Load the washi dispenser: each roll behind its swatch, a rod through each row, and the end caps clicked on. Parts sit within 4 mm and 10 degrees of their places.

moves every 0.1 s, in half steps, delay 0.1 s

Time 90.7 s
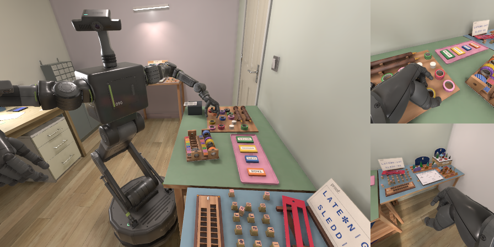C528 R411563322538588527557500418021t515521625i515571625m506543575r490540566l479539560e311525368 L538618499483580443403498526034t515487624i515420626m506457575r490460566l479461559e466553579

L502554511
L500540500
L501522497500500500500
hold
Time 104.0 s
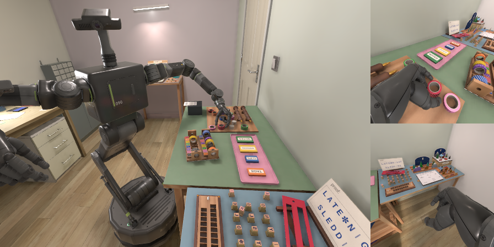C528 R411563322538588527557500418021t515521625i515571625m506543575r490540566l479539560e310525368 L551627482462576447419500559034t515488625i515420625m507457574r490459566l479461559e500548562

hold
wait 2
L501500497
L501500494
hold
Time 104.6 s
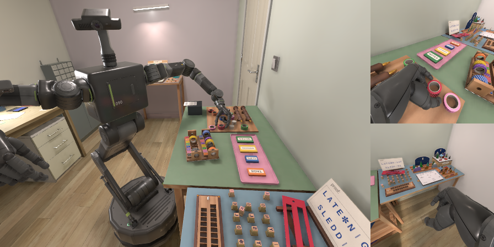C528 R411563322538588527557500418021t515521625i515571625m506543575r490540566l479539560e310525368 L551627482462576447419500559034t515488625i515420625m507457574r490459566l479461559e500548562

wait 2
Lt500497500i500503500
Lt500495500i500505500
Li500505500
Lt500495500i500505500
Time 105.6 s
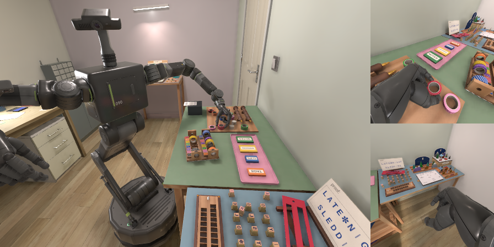C528 R411563322538588527557500418021t515521625i515571625m506543575r490540566l479539560e310525368 L551627482462576448419500559025t515482625i515427626m507457574r490459566l479461559e501548562

Lt501485497i502515497m500500497r500500497l501500497
Lt501484497i502516496m500500497
Lt501483497i502516496m500500497r500500497l501499497
Li502516496m500500497r500500497
L501496497t502483497m500500497l500500498
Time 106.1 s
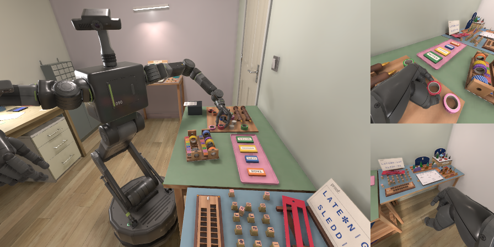C528 R411563322538588527557500418021t515521625i515571625m506543575r490540566l479539560e310525368 L551627482462576448419500559023t515481624i515428625m507457570r490459563l479461556e501548562

L501482497m500500497r500500497l500500498
L500466496
L494452490506496498500m500500497r500499497l500499498
L489446483514494496500
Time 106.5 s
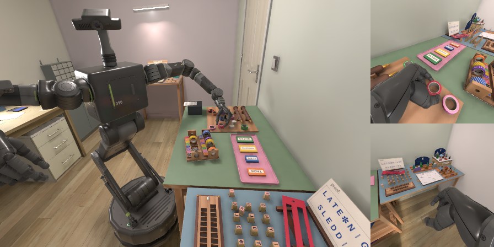C528 R411563322538588527557500418021t515521625i515571625m506543575r490540566l479539560e310525368 L551622481462576448419500559023t515481624i515428625m507456566r490459559l479460553e497549565

L486446478520492494500
L484458470525490494500m500499498r500499498l500499498
L480470465529488494500
L478480462532486491500
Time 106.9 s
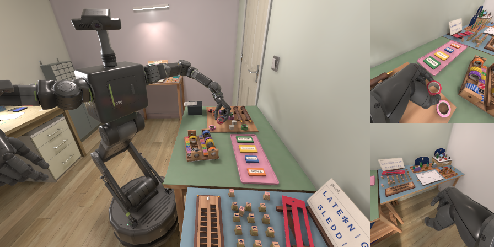C528 R411563322539588527557500418021t515521625i515571625m506543575r490540566l479539560e310525368 L548614478467583456416496554023t515481624i515428625m507456564r490458557l478459552e494549567

L479484459536486489500m500499499r499499499
L478488457537484488500
L479490459536484489500
L479490459536484489500
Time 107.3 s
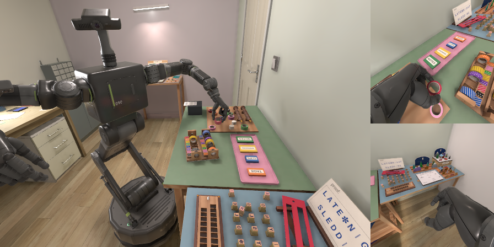C528 R411563322538588527557500418021t515521625i515571625m506543575r490540566l479539560e310525368 L543611471476594474411490544024t515481624i515428625m507455562r490457556l478458551e499546563

L479492459536484489500
L479492459537484488500
L479492459539484490500
L479492459539484490500
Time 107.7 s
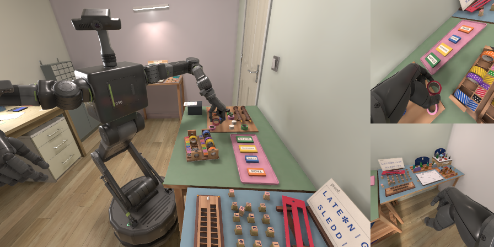C528 R411563322538588527557500418021t515521625i515571625m506543575r490540566l479539560e310525368 L538609463487599499405488530024t515481624i515428625m507455562r490457556l478458551e515542545

L477492460539484490500e561472376
L477494460536484489500e550474374
L477494460536484489500e540476368
L477494460537484491500
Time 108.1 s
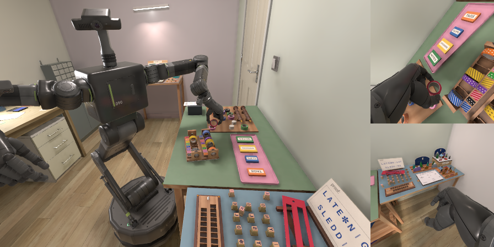C528 R411563322538588527557500418021t515521625i515571625m506543575r490540566l479539560e310525368 L535608456492598521402489517024t515481624i515428625m507455562r490457556l478458551e524538527

L477494460539486490500
L476494458539486490500e506480359
L476498458537486491500e493468361
L479506459534484490500e480468364
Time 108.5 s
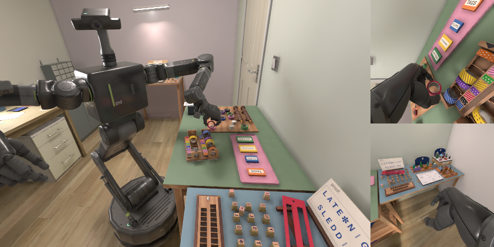C528 R411564322538588527557500418021t515521625i515571625m506543575r490540566l479539560e310525368 L530606449496589545400493504024t515481624i515428625m507455562r490457556l478458551e528535500

L479518463532486491500e473488375
L484530475524490492500e477506408
L493538488512496497500
L499528498
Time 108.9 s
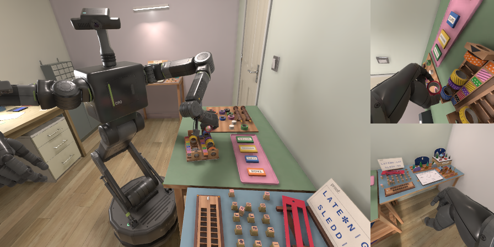C528 R411564322538588527557500418021t515521625i515571625m506543575r490540566l479539560e310525368 L525610441496577564400500493024t515481624i515428625m507455562r490457556l478458551e523533473

L501512502
hold
hold
hold
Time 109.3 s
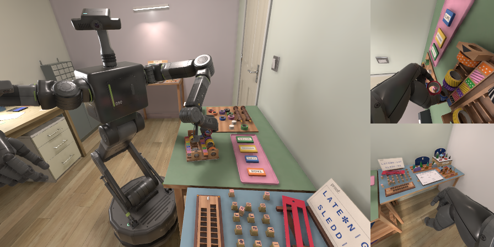C528 R411563322538588527557500418021t515521625i515571625m506543575r490540566l479539560e310525368 L525613441496577564400500493024t515481624i515428625m507455562r490457556l478458551e523534473

hold
hold
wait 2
L500498504
L502498506
